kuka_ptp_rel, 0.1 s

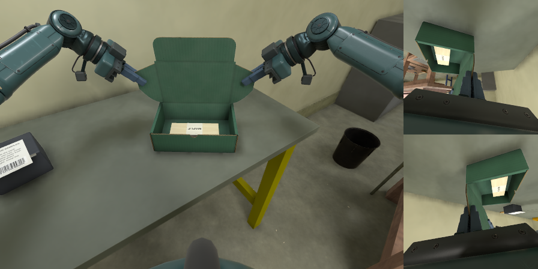R joints 88 35 -77 63 115 -64 -60, 647 -132 176, 28 68 -68, -96 21 -18, 2. L joints 84 33 -67 53 110 -76 -69, 655 181 171, 23 -66 -71, 97 15 18, 2. Torso joints 364. Base. Head 0 42. Camera 113 0 438, 74 0 -67, 0 -100 0

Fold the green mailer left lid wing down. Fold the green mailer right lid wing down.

R: PTP_REL {A1 1.37, A2 -0.25, A3 -1.87, A4 -0.98, A5 2.43, A6 -1.05, A7 -0.76}
R: GRIP(3.1)
L: PTP_REL {A1 0.33, A2 0.05, A3 -0.03, A4 -0.01, A5 0.42, A6 -1.24, A7 0.35}
L: GRIP(3.2)
SET_torso({t1 -2.0})
